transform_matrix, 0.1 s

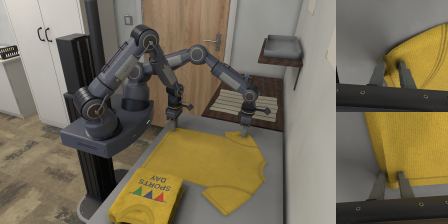R 299 131 14, 0 0 -100, 0 -100 0, 24. L 649 219 15, 0 0 -100, 0 -100 0, 25. Base. Camera 685 -854 693, -35 80 -48, 92 39 -1
right matrix: 1.000 0.001 0.002 0.299 0.001 -1.000 -0.005 0.131 0.002 0.005 -1.000 0.014; gripper: 0.024
left matrix: 1.000 -0.002 -0.002 0.649 -0.002 -1.000 0.000 0.219 -0.002 0.000 -1.000 0.015; gripper: 0.025
base: 0.000 0.000 0.000

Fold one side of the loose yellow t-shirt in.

right matrix: 1.000 0.001 0.000 0.299 0.001 -1.000 0.002 0.128 0.000 -0.002 -1.000 0.012; gripper: 0.022
left matrix: 1.000 -0.001 -0.004 0.649 -0.001 -1.000 -0.001 0.217 -0.004 0.001 -1.000 0.013; gripper: 0.023
